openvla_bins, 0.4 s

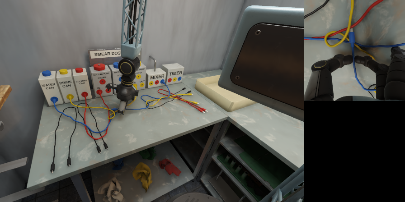R -163 51 809, -22 78 59, 10 -58 81, 2, tips 0 -15 157, 30 110 169, 0 9 160, -30 118 163. Camera 1332, 7 -82 -56

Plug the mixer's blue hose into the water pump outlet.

155 132 116 127 150 142 0 128 128 128 128 122 131 128 128 128 128 123 131
